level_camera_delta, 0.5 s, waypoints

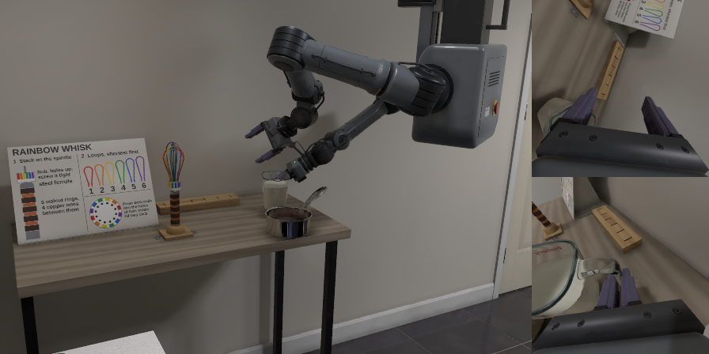R 38 531 1858, -83 55 -4, -6 -1 100, 11. L -28 364 1694, -72 57 39, -40 -80 45, 80. Base. Camera 617, 0 26 96, 100 -2 0

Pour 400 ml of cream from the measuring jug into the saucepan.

R492498476497484501489 L499498500500500500500 B500500500
